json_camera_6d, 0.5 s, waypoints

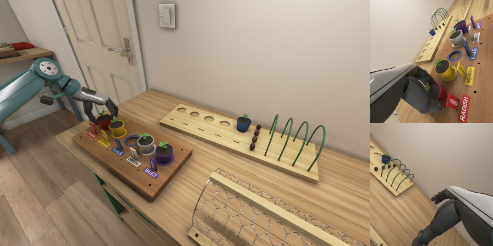R 446 80 190, 0 79 61, 46 -54 71, 96, tips 15 -12 123, 21 106 124, 4 106 125. L -308 -13 605, 3 79 61, -93 25 -27, 42, tips 15 -15 125, 24 -72 126, 6 -73 126. Base. Head 27 37. Camera 418, 0 -79 -61
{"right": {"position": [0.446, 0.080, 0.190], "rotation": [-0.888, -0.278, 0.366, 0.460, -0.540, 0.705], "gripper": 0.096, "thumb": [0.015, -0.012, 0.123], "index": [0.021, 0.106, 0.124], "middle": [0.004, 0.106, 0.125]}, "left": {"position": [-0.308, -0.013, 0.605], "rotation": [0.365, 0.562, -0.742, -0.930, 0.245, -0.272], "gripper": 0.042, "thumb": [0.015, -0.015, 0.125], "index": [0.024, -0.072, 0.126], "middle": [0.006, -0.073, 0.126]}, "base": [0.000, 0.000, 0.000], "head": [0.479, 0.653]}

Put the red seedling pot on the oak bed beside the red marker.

{"right": {"position": [0.446, 0.080, 0.190], "rotation": [-0.888, -0.278, 0.366, 0.460, -0.540, 0.705], "gripper": 0.096, "thumb": [0.015, -0.012, 0.123], "index": [0.021, 0.106, 0.124], "middle": [0.004, 0.106, 0.125]}, "left": {"position": [-0.308, -0.013, 0.605], "rotation": [0.365, 0.561, -0.743, -0.930, 0.245, -0.273], "gripper": 0.051, "thumb": [0.015, -0.009, 0.124], "index": [0.024, -0.080, 0.126], "middle": [0.006, -0.081, 0.126]}, "base": [0.000, 0.000, 0.000], "head": [0.477, 0.655]}
